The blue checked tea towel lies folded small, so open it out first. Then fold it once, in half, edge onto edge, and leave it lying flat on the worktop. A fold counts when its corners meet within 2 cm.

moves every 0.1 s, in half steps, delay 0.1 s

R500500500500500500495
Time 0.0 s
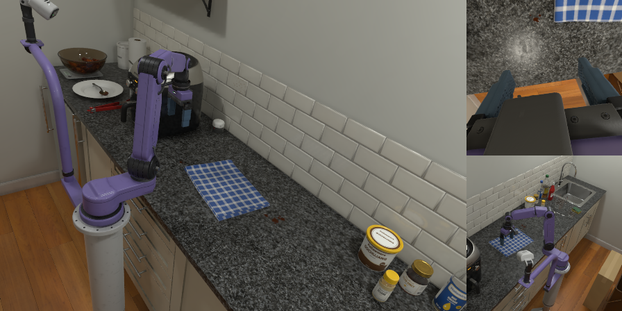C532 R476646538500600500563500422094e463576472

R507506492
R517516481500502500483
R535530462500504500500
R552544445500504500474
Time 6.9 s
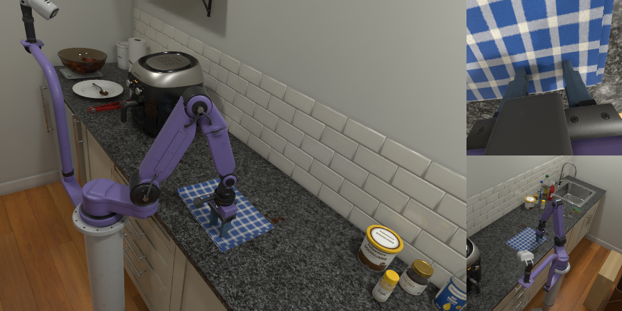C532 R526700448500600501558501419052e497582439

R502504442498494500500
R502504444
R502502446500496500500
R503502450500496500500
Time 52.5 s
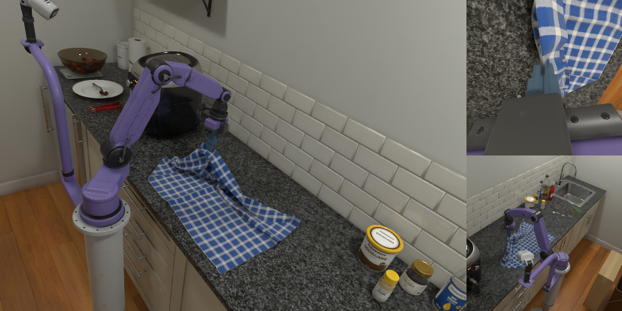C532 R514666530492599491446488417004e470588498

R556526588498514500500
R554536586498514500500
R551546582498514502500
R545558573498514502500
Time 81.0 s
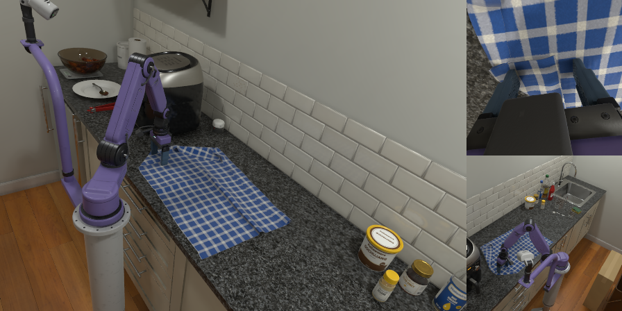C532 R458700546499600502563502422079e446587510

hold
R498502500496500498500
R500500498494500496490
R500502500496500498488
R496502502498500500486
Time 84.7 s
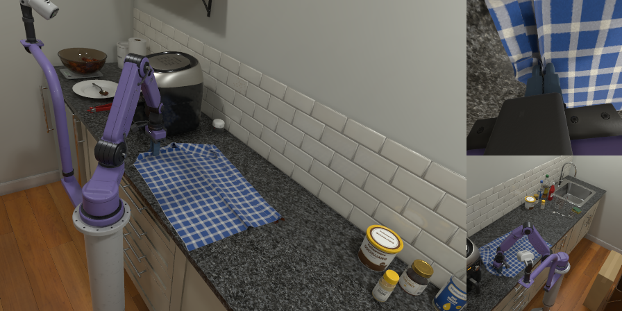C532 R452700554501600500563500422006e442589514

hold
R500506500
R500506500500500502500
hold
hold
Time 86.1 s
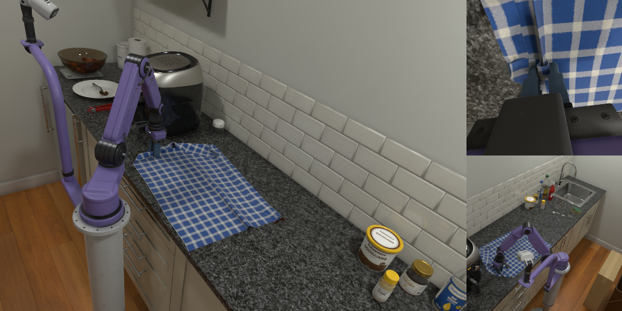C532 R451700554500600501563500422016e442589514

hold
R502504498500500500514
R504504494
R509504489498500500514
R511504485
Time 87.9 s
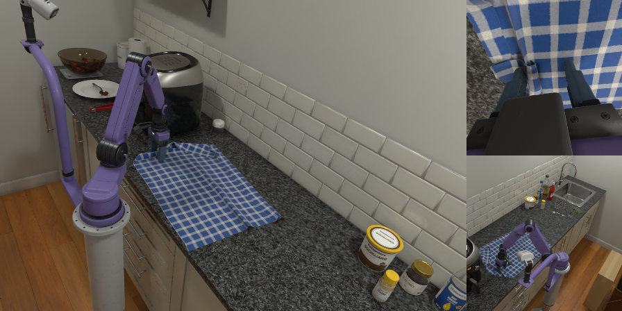C532 R456697549500600501565500424057e444586509

R516488495500470500482
R516492495500466500500
R518492495500464500492
R518492495498464500500
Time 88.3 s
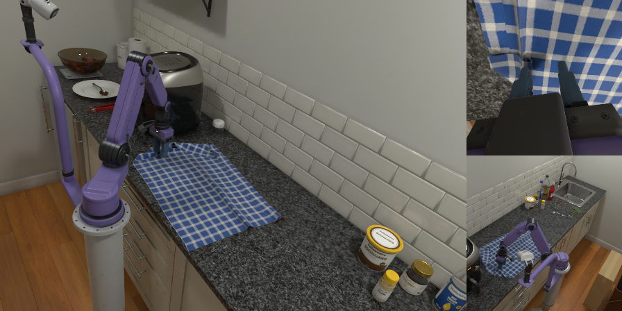C532 R459694548500600501580500440039e446585506

R518494495498466500492
R518494495500466500500
R518492495500466500493
R516492495500466500500
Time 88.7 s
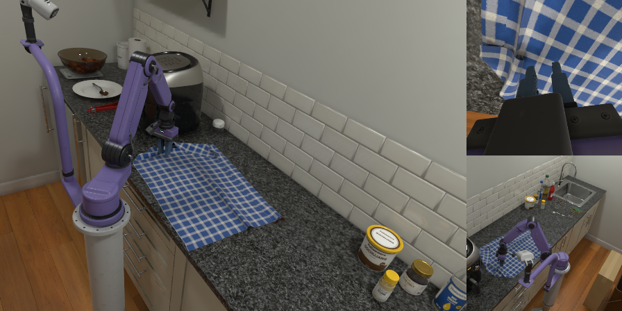C532 R463692547500600500593500464024e449584505

R516494497500468500497
R512496497500476500500
R508496499500484498500
R504498498
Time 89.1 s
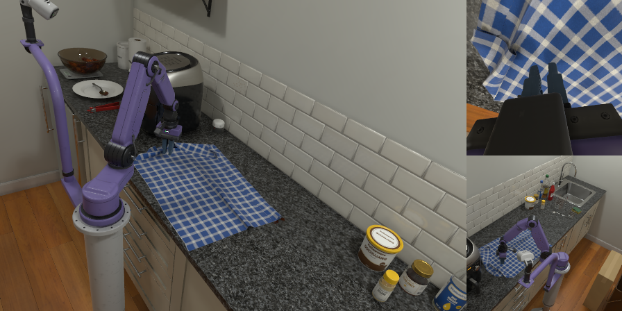C532 R467691546500600500599500486014e451584504

R502500500500498500500
hold
hold
R494506506500500502500
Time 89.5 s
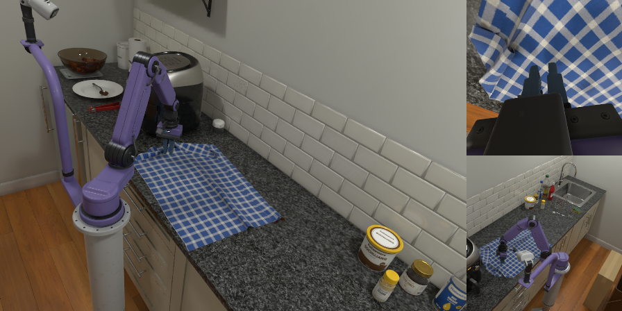C532 R467691546500600500599500490014e451583503

R487514513502500504500
R480522525501500508500
R476528528501502510500
R480530523
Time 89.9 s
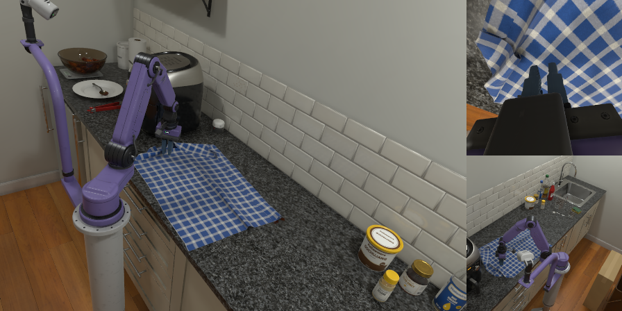C532 R465694549497600501599503490014e452585507

R489528513500500504500
R495520508
R500512502
R500506500
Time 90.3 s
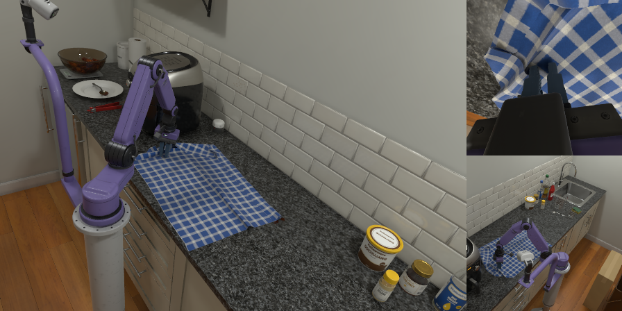C532 R462699552493600500599507489014e453589513

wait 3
R500502500
R500504500
R496504500500500498513
R490506501500500496500
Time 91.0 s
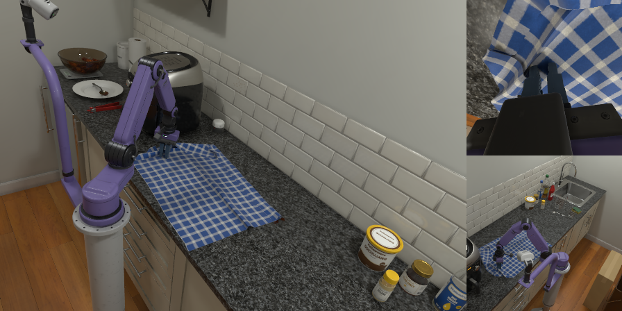C532 R462700552493600501599507489014e453590513

R486506501500500496526
R484504501498500496500
R484504501498500498533
R486506501500500498500
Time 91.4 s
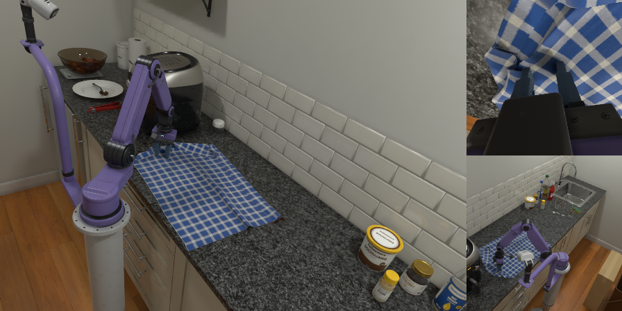C532 R459700553497600501599503489039e450589513

R484506501500500498515
R482506501
R482506501500498500515
R484504501
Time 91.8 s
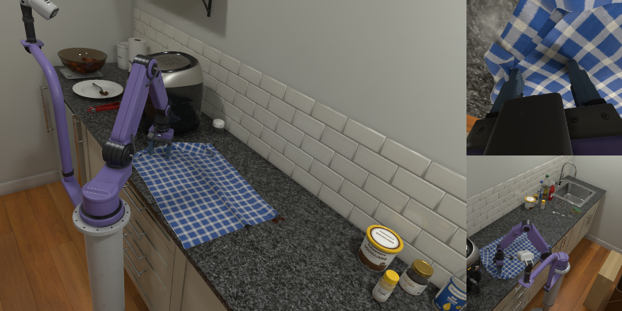C532 R456700553498600501599502489066e448589514

R484506501498500498514
R484506501
R486506499
hold
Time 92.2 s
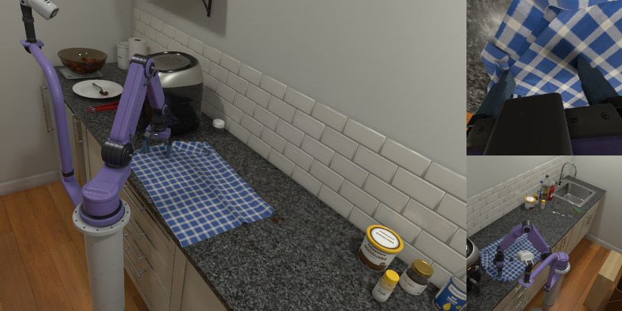C532 R453700554498600501599502489093e446589514

hold
hold
R498498498
R498488498498500498496
R498476500500502498500
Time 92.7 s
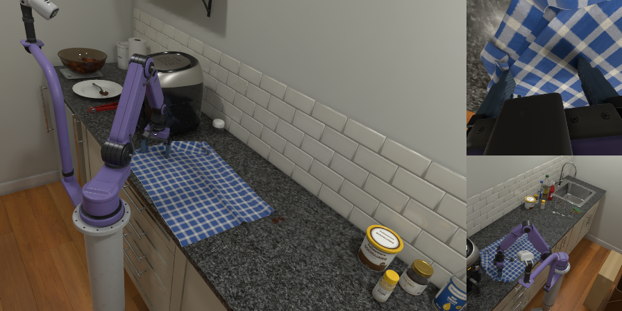C532 R452700553498600501599502489093e445589514

R496466500500506500474
R488466497500512500500
R480470497500520498460
R476476496498526498500
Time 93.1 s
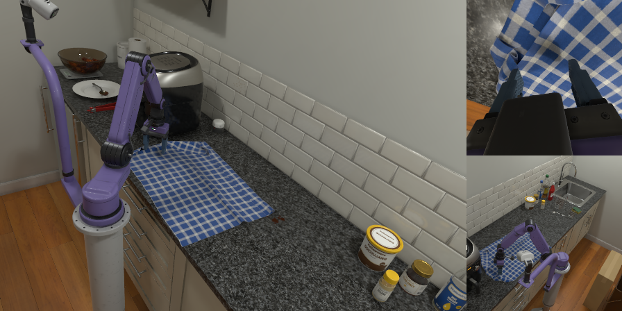C532 R451694553498600501599502484068e443586509

R476480496498526498490
R480486497500520498500
R486492497500514500500
R494496500
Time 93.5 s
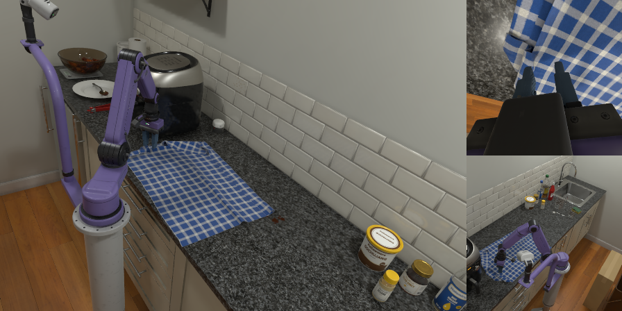C532 R446689552500600500594500467030e439583506

hold
hold
hold
R500502500500506500503
R498504498500512500508
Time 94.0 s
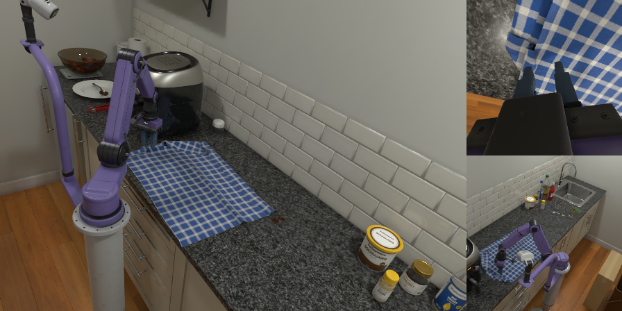C532 R445688552500600500593500464030e438583505

R496506496500520500500
R496508496500526500509
R498510498500530500500
R496510498502532502507
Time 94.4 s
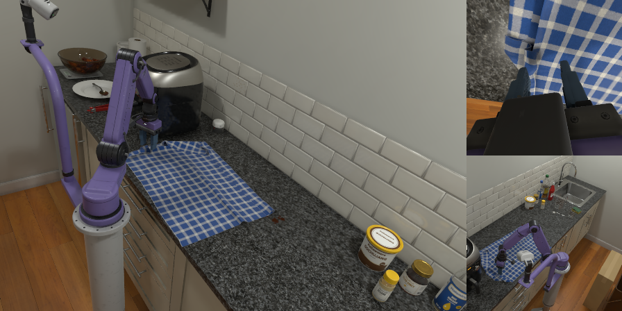C532 R445690552500600500586500448045e438584506

R494508496502534502500
R496508496500534500507e506500502
R496510496500532500500
R498512498502528502500
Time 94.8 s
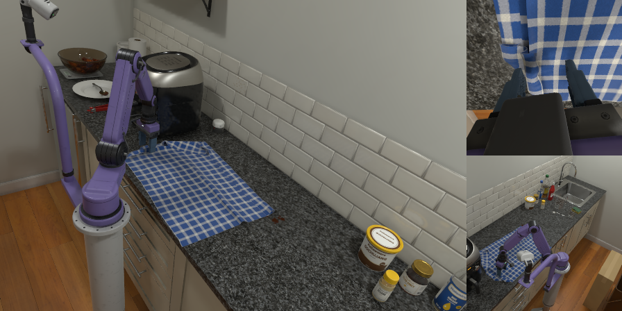C532 R444692551499600501572501430059e438584506

R496518498500522502500
R498524498500516500500
R498528498
R500526500500502500503
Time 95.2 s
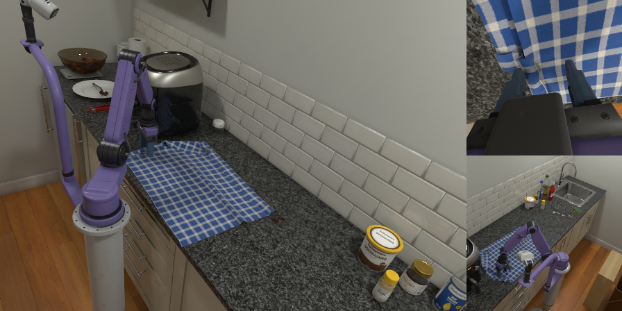C532 R443696550499600501558502419059e438585509

R500518500
R500512500
hold
hold
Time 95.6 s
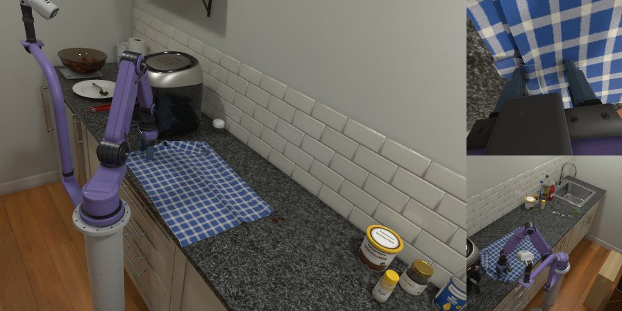C532 R443700550499600502557502418063e439587512

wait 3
R500502500
hold
R500504500
R500504500500500500497
R500504500500500500509
hold
hold
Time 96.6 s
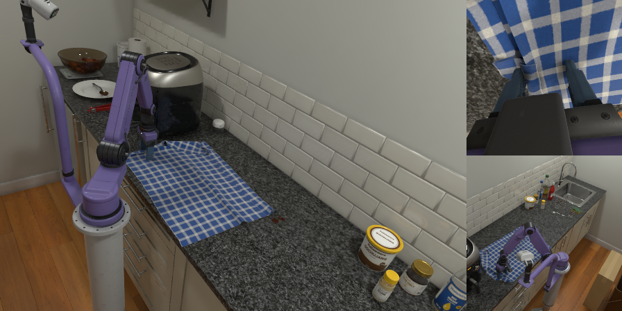C532 R443700550499600502557502418060e439587512

hold
hold
hold
R500504500500500500511
R498504504
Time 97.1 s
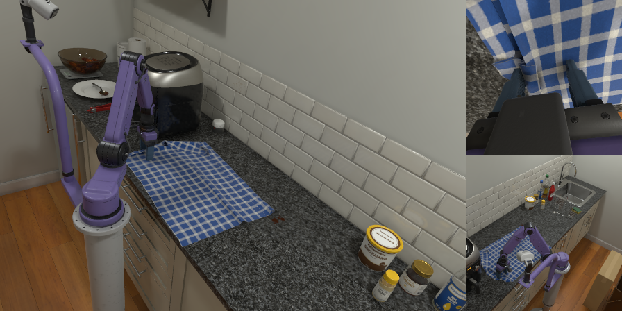C532 R443700550499600502557502418061e439587512

R495504508500500500511
R493504512
R491504511500500500511
R491504511
